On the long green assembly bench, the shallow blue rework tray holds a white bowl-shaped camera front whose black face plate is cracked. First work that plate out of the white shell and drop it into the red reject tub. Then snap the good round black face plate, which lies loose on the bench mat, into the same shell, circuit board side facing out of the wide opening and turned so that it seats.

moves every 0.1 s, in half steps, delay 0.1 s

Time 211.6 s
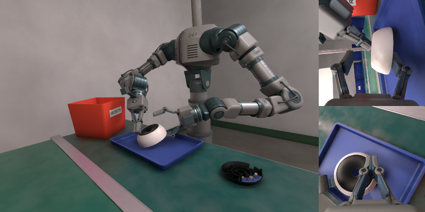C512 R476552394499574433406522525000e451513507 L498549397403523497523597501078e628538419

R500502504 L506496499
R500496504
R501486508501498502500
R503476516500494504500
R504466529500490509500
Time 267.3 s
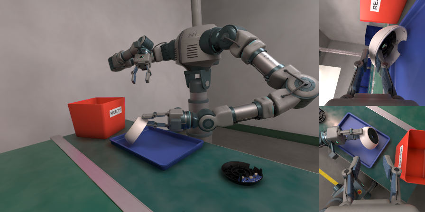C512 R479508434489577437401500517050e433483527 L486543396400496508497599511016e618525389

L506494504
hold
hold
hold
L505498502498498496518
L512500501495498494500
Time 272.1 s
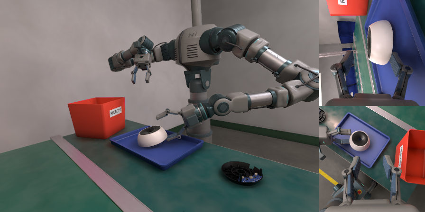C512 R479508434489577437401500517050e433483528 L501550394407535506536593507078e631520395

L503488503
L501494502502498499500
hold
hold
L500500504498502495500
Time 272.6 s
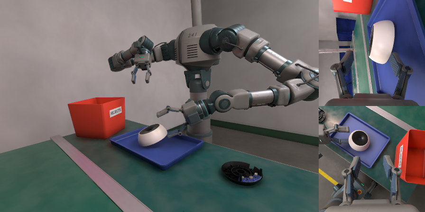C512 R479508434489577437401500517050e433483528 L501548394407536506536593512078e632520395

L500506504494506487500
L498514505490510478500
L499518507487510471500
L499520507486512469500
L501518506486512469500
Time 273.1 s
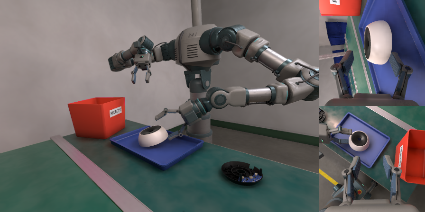C512 R479508434489577437401500517050e433483528 L501552395415552508552585502078e626519389

L504512505487508477500
L508506503493506485500
L512502501497502493500
L513498499
L513498499500500500500
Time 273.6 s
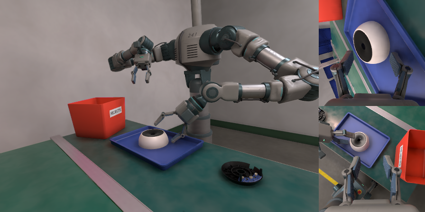C512 R479508434489577437401500517050e433483527 L503555395425565508565576493078e624517386

L513496499
L511496500
L507496501
hold
L501498502
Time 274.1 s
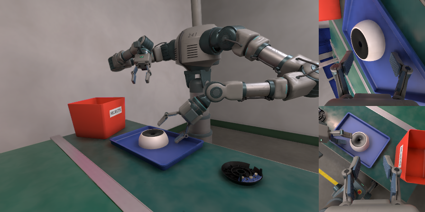C512 R479508434489577437401500517050e433483528 L505555394425565508565576493078e626515386

L501498502
hold
R501496502500500500460 L501494502500500500518
R501496502500500500460 L501488502504498500500
R501498502498500501460 L499482503511494500500
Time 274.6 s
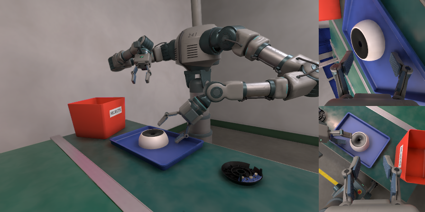C512 R479508434489577437401500517041e433483527 L505555394424565509565576494087e626514385

R502498504498500501460 L498476505520490500500
L495472504527488501500
L492478506531486501500
L487486506533484500500
L487490506535484499500
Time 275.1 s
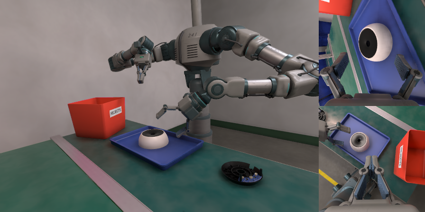C512 R479508434489576436401500517000e433483528 L503550395423562516564574521096e625515385

R499498503 L487492506535484499500
R500504496502498499500 L485492507535482499500
R502512486505498496500 L485492507535482499500
R504524474508496494500 L487492506533484500500
R506534464510494493500 L487492506534484502500
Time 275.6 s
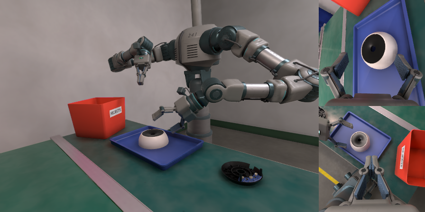C512 R479511431492579439401502515000e434484525 L499548396420555523558562553096e623520388

R507540457509494491500 L487494506536484501500
R506542455509494491500 L485492507535484499500
R506544455511494491500 L485492505533484500500
R506544455511492491500 L484496507533484500500
R508544455511492491500 L482502508533484500500
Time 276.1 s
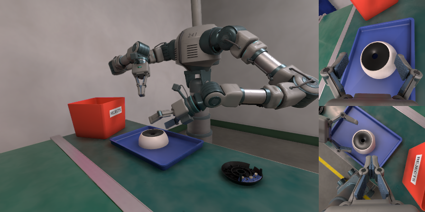C512 R480524418502585448401509510000e438490514 L495548396416546528548540578096e620526392

R508542455511494491500 L477506508533482500500
R506542455511494491500 L473510508535482499500
R507542457509494491500 L473512508535484499500
R508540459509494491500 L474512510533484500500
R507538462507496492500 L476512509529486500500
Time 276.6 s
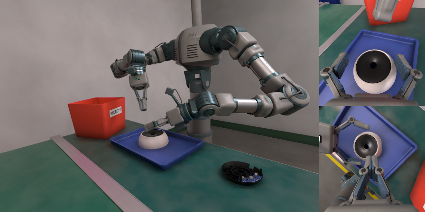C512 R482536405513590458401516505000e444494502 L488551398411537528534511593096e615534399

R506536469505498496500 L482508508522490501500
R504532476502498499500 L489504505513492500500
R505526482 L495500504506496499500
R507522486
R504516489
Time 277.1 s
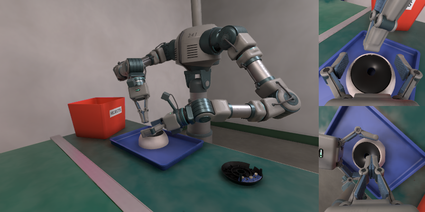C512 R484546398515591461402518504000e449498496 L485553399410534527529500596096e612537402

R504508494
R500502500
hold
hold
hold
R501498502
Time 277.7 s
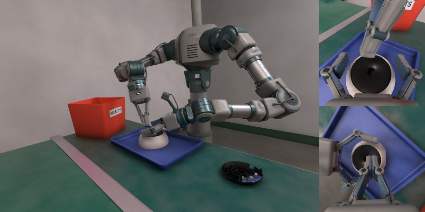C512 R484547397515591460402518504000e450498495 L485553398410534527529500596096e612537402

L501498502
R501500502 L501502502
R501502502 L503506501
R500506504 L503510501
R500510504 L503512501
R500512504499500498500 L501512502
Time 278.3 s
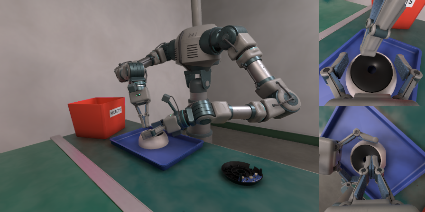C512 R484549397515591460402518504000e451499495 L486556398410534527529500596096e613538403

R499510503 L501510502
R499506503 L501506502
R499504503 L501508502
hold
hold
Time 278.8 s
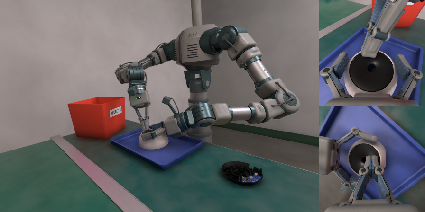C512 R484552398516590460402519504000e451501496 L486557398410533527529500596096e612538403

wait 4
R500496500
hold
hold
hold
L501506502499500498490
L501506502499500498490
L501506502500500500490
hold
hold
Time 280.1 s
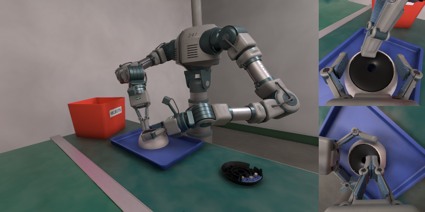C512 R484552397516590460402519504000e451501495 L486557398409533527529500596096e612538403

hold
hold
L501506502
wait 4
R499500503 L501508502
R501504502
R500508500 L501510502
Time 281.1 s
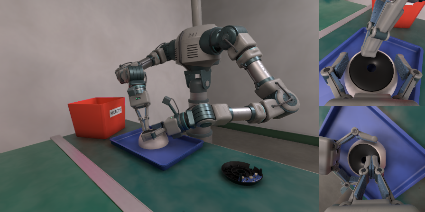C512 R484552397515590460402519504000e451501495 L486557398409533527529500596095e613538403

R500512500
R501514502
R501516502
R501520502
R501524502
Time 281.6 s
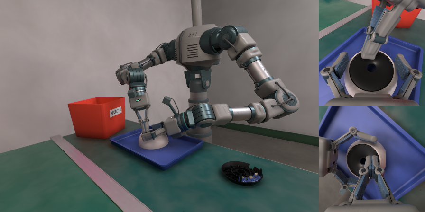C512 R484554397515590459402519504000e452502495 L486557398409532527529500596095e612538403

R501526502
R501528502
hold
hold
R499530498
R498530495 L502510504
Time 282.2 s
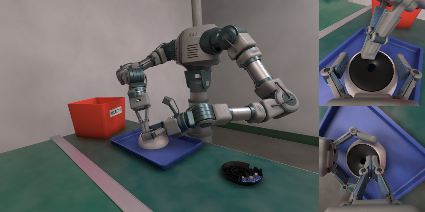C512 R484554397516590459402519504000e452502495 L486557398409532527529500596095e612538403

R498530490 L502510505
R496532486
R494532483 L503512507
R494532481 L504512509
R494532481
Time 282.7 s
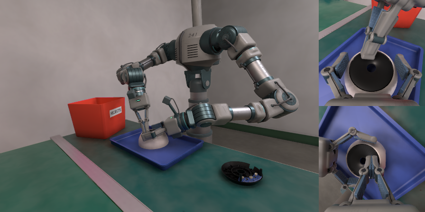C512 R483554397517591462402520504000e453502493 L486556398409533527529501596095e612538403

R494532481
L503512512
hold
hold
R500530489 L501512508
